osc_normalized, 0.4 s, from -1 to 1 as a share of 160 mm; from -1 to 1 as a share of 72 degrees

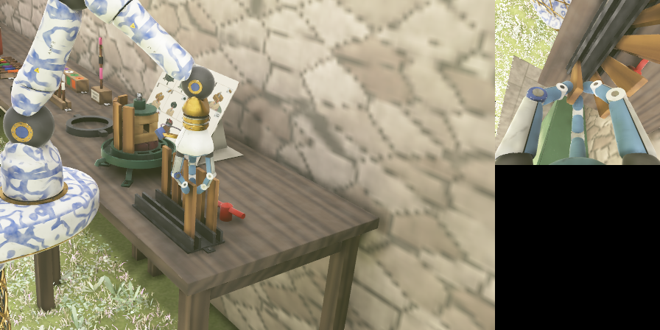R 353 -250 162, -1 0 -100, 100 3 -1, 17, tips 0 -17 147, 13 9 147, -14 9 147. Base. Camera -350 -1331 764, 58 72 -39, 80 -60 8

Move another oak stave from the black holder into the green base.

[0.003, -0.005, 0.072, 0.000, 0.000, 0.000, 0.66, 0.000, 0.203, -0.130, -0.182, -0.117, -0.165, 0.209, -0.136, -0.166, 0.000, 0.000, 0.000]
